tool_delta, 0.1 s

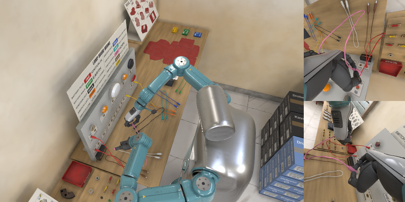R -110 1093 725, -1 100 0, -88 0 -48, 0, tips 18 37 105, 19 57 107, 6 45 63. L -191 1082 571, -93 36 -6, -23 -71 -67, 1, tips 19 -35 106, 21 -56 108, 7 -45 62. Base. Camera 1329, 0 77 64, 100 0 0

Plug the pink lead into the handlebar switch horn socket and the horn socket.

R499499500500500500500t502513493i503487491m500500500 L499499500500500500499t500490495i500513491m500500500 B500484500
